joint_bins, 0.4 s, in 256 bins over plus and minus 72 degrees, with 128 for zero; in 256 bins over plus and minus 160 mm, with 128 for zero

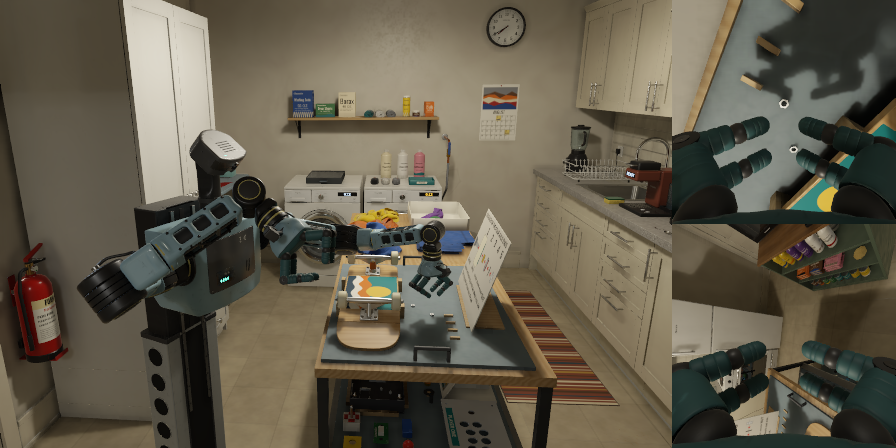R joints 111 59 -74 115 -109 87 33, 540 -228 392, 79 0 -61, -57 -36 -74, 30, tips 19 -23 109, 19 23 109, -19 23 109, -19 -23 109. L joints 57 50 -35 64 59 -104 52, 541 464 74, 0 0 -100, -61 -79 0, 24, tips 19 20 109, 19 -20 109, -19 -20 109, -19 20 109. Torso joints 690. Base. Camera 980 -1010 738, -45 85 -26, 88 47 -1

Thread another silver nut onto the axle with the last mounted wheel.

128 128 128 128 128 128 128 69 128 128 128 128 128 128 128 128 128 128 128 128 122 129 128 128 128 133 127 57 128 128 128 128 128 128 128 128 128 128 128 128 128 128 128 128
